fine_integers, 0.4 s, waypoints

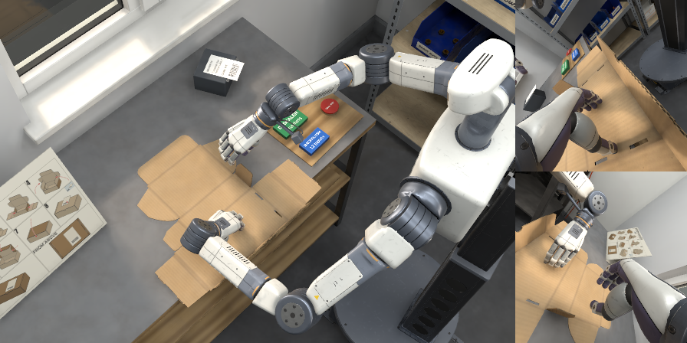R 570 178 973, 23 9 -97, 27 95 15, 34, tips 15 22 124, 21 71 125, 4 71 125, -12 72 121, -27 73 109. L 492 344 816, 11 -2 -99, 15 99 0, 83, tips 15 2 125, 21 -98 125, 4 -94 125, -12 -96 122, -27 -95 107. Base. Camera 8 929 2538, 27 -41 -87, -82 -57 1
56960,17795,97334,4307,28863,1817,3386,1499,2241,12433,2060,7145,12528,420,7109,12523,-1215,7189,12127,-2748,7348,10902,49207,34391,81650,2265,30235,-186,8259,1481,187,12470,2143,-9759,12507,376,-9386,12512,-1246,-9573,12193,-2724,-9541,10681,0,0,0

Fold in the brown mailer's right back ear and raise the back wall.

55825,15905,98158,3320,30491,1131,3372,1497,2249,12433,2058,7147,12526,420,7111,12519,-1213,7191,12123,-2698,7304,10880,49124,34422,80462,2248,30294,-184,6809,1551,-505,12565,2119,-9175,12604,376,-9360,12596,-1250,-9554,12194,-2752,-9690,10658,0,-1,1
